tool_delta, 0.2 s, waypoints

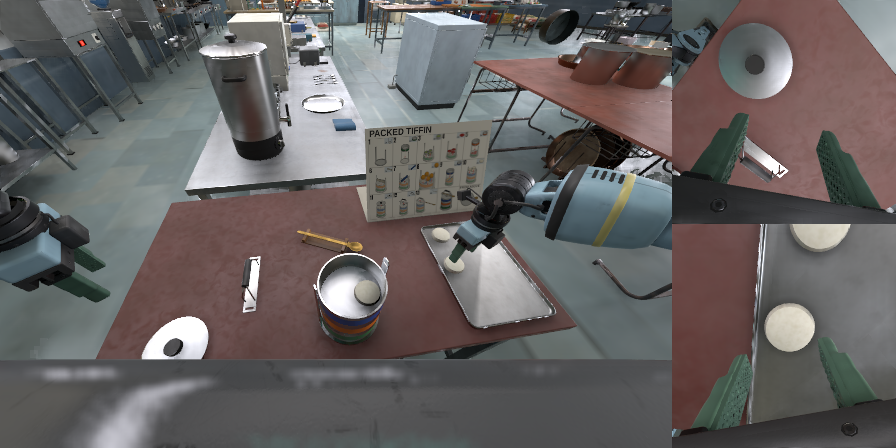R 339 498 338, 0 100 0, 87 0 50, 58. L -399 339 177, 0 100 0, -64 0 77, 60. Base. Head 0 49. Camera 585, 0 75 66, 100 0 0

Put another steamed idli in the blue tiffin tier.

R501508506500501505500 L500500500 B500500500 E500499
